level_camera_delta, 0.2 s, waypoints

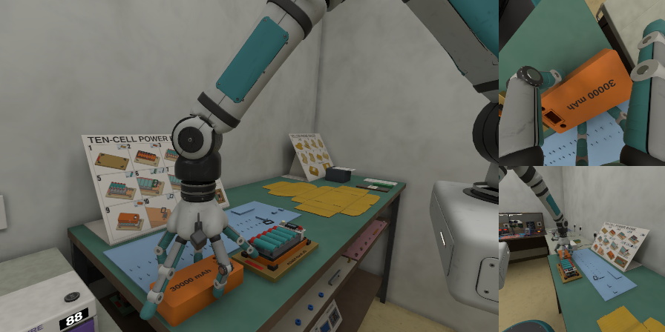R -84 275 411, 0 100 0, -74 0 67, 92, tips 0 -54 146, 113 -37 129, 31 44 146, -31 44 146, -113 -37 129. Base. Camera 305, 1 16 99, 100 -3 0

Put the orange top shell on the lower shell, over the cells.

R500500500500500500492t500505500i500501500m497496500r503496500l500500500 B500500500
